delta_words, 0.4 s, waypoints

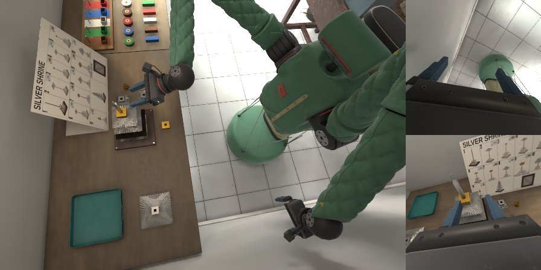R -207 629 342, -87 47 -14, -16 0 99, 54. L 393 750 -82, 0 100 0, -38 0 93, 110. Base. Camera 880, 8 95 30, 100 -9 0

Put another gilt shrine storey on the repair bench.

R left 39 down 26 near 41 tipaway 0 L down 1 tipaway 0 B500500500
